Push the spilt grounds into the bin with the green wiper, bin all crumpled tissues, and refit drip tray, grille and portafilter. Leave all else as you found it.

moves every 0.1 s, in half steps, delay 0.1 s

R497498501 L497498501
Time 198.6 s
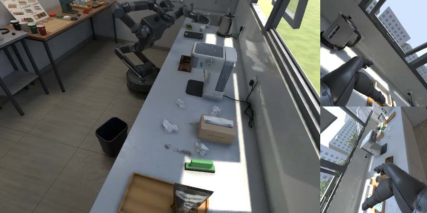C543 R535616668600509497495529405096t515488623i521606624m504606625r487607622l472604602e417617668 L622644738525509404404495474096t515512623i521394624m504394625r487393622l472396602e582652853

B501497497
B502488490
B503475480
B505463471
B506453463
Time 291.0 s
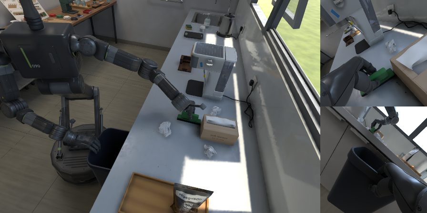C543 R424727396541591496591458496001t516538624i523555625m505552625r488552620l473561608e312684427 L558685427522597500464508407012t516470625i523442626m505442626r489444620l474446609e491637466

L484502444500502500500t504473490m500504498r500502500l501501499
L485504443499504502500
L485504443
L485502443500502500500r500503499l500499500
L483504442500504500500
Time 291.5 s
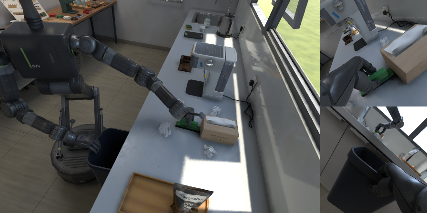C543 R424727396541591496591458496001t516538624i523555625m505552625r488552620l473561608e312684427 L555685413522598499462508408012t517470625i523442626m505442626r488444620l475447608e487639451

L484502444500508500500
L484502444500512500500l498498501
L484504444498516499500
L483502446498522499500
L480502447499526502500
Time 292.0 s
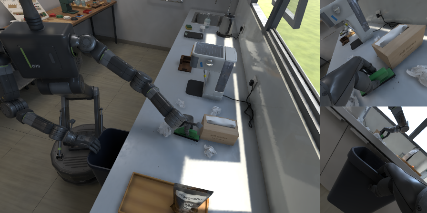C543 R424727396541591496591458496001t516538624i523555625m505552625r488552620l473561608e312684427 L551685398522597497453508412013t517470625i523442626m505442626r488444620l473444609e484640442

L481504445499526502500i497521490r501504499l500501500
L483502446500526500500
L480502447500528500500t503473490i498520491
L480502451499530502500t505473490i503519493r499499501l500501500
L477502459499534502500t506473490i504518493m500505497
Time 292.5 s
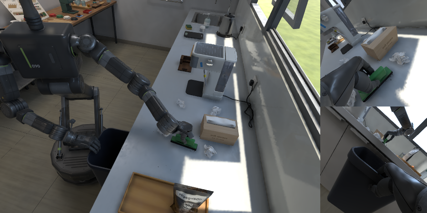C543 R424727396541591496591459496001t516538624i523555625m505552625r488552620l473561608e312684427 L547685384521598492433508426012t517469625i516441626m505443625r489448620l473445609e481641439

L474502464500536500500
L475500467500538500500t503475491i502521492m500507496r500501500l500501500
L475500467499538502500i500522491m500506497
L474500469499538502500
L473500471498538499500t500476491i499523490r500502499l500501500
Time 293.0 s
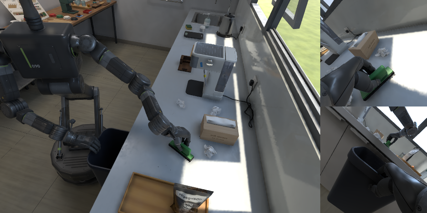C543 R425727396541591496591459496001t516538624i523555625m505552625r488552620l473561608e312684427 L541685374516598486412508453011t519468624i519440626m505443625r488447621l473446609e483643444

L471500474498538499500i503522491r500501500
L470500480500538500500
L475500488500530500500t498476491m500504498
Lt496476491i498524490r500501500
hold
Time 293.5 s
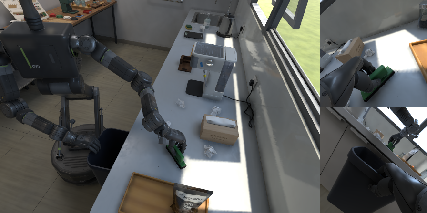C543 R424727396541591496591458496001t516538624i523555625m505552625r488552620l473561608e312684427 L534685368511598481402508482011t521468624i523440627m504444624r488448621l473447609e485644450

hold
Lt496476491i503521491r500503499
hold
L495500501500504500500
Rt504533484i497485494m500492496 L481498496500518500500t494475490i496522490
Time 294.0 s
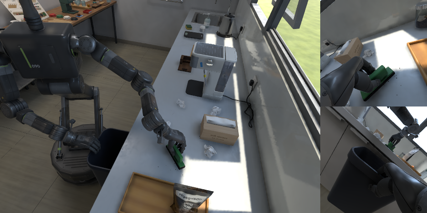C543 R424727396541591496591459496001t516538624i523555625m505552625r488552620l473561608e312684427 L534685368511597481402508482012t520469625i523441626m504444624r488448621l473447609e485644450

L471500495500532500500
L466500494500538500500t493473490r501504498
L464500495500538500500
L462502499500534500500t493470489i491518491m500501500r501505498
L457502503500530500500
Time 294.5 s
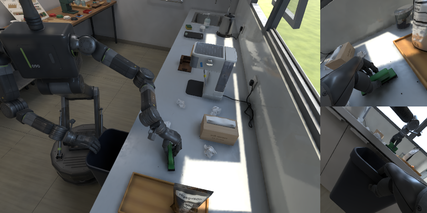C543 R424727396541591496591459496000t516538624i519555625m504552625r488550619l473561608e312684427 L526685366505598478401507511012t519473625i528447624m504446623r488447621l473447609e488642459

Ri500483493r500497498 L449502508500524500500r501506497l502501499
L443502511500518500500t498470489i498516492l500500499
L442502513500516500500i499516493
L443502515502512501500
Rr500498499 L443502515502508501500t499471490r501506497l501500500
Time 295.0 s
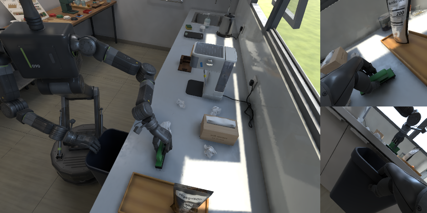C543 R425727396541591496591459496000t516538624i517555625m504552625r488550619l473561608e312684427 L513685368501597477405508530013t515472625i521445625m504444624r488446621l473447608e490639466

L443502515i500516493l500499500
L443504515
L443504518
Rt503532484i503483493r501499499 L443502518
L442504517
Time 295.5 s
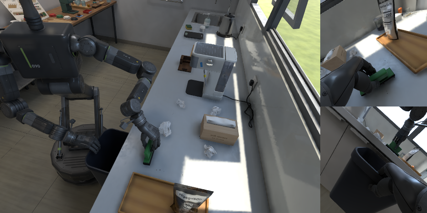C543 R424727396541591496591459496000t516538624i517555625m504552625r487550619l473561608e312684427 L498685372501597477406508532013t515471625i521444625m504443625r488445621l473446608e490640469

L443504515
Rt501533483i496487494r500498499 L442504517
Ri495490496m501492495 L443504518
L444504516
R498496499i498488495r501494497 L445504515
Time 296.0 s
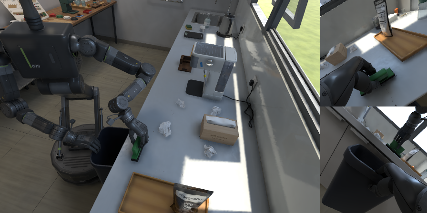C543 R424727396541591496591459496001t516538624i521554625m504553625r487554620l473562608e312684427 L484685376501597477406508532013t515471625i521444625m504443625r488445621l473446608e488644469

Rt502532484i499486494m500491495 L448504514
L455504513
L461502512
L465502508
L468502507
